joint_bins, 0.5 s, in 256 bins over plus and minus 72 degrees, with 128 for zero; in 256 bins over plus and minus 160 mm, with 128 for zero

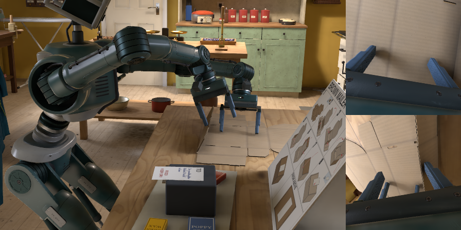R joints 119 20 -114 96 -83 68 -19, 519 -57 85, 35 1 -94, -93 -2 -35, 84. L joints 85 23 -82 65 107 -74 -52, 579 47 18, 0 -50 -87, -100 1 0, 109. Torso joints 248. Base. Camera 645 -1493 500, -18 94 -27, 98 19 1

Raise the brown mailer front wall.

138 147 131 152 137 137 130 129 128 128 128 128 128 128 128 255 128 128 128 128
